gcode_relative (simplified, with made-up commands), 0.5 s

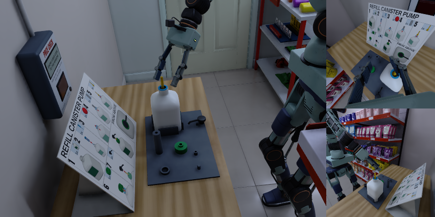R 622 15 267, 53 44 -72, 69 -72 7, 64. Camera 716 903 804, -6 -80 -60, -98 15 -10

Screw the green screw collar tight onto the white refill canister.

G91 G1 X-7.9 Y48.8 Z-36.0 A-9.8 B6.2 C40.6 S63.6
